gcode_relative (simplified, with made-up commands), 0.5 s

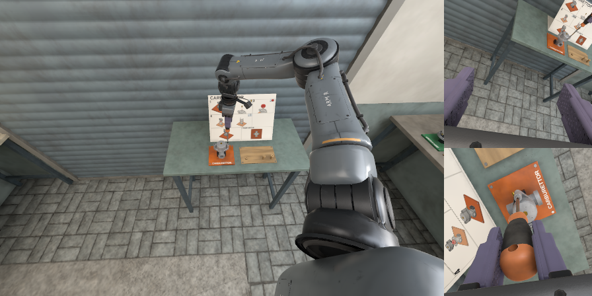R 417 -639 286, -1 0 -100, -23 97 0, 33. L 546 244 498, 24 -82 -53, -85 -44 30, 94. Base. Head -65 52. Camera 191 -68 862, 26 -56 -79, -91 -42 0

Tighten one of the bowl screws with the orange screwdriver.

T1 G91 G1 X0.7 Y1.3 Z2.4 A-0.1 B-0.4 C-54.6 S23.4
